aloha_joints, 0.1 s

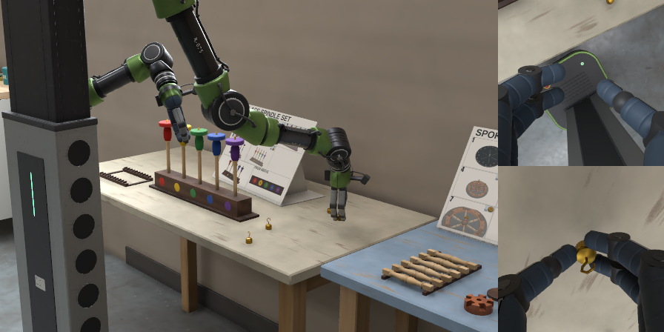R joints 25 17 58 37 -52 113, 571 -393 60, 1 -2 -100, -91 -41 0, 7, tips 0 -11 144, 12 12 146, -12 14 146. L joints -46 -16 132 41 -90 105, 258 -75 295, 17 -23 -96, -58 -81 10, 28, tips 0 23 146, 12 -22 146, -12 -22 146. Torso joints 773. Base. Camera -1034 -1542 740, 70 66 -26, 69 -73 0
[-0.797, -0.274, 2.308, 0.724, -1.573, 1.840, 0.22, 0.000, 0.023, 0.146, 0.012, -0.022, 0.146, -0.012, -0.022, 0.146, 0.434, 0.299, 1.013, 0.651, -0.910, 1.968, 0.06, 0.000, -0.011, 0.144, 0.012, 0.012, 0.146, -0.012, 0.014, 0.146, 0.773, 0.000, 0.000, 0.000]

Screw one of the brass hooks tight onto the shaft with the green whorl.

[-0.790, -0.270, 2.303, 0.728, -1.577, 1.836, 0.22, 0.000, 0.024, 0.145, 0.012, -0.022, 0.147, -0.012, -0.022, 0.147, 0.432, 0.305, 1.001, 0.651, -0.906, 1.968, 0.00, 0.000, -0.004, 0.142, 0.012, 0.005, 0.143, -0.012, 0.006, 0.143, 0.773, -0.047, -0.005, 0.002]
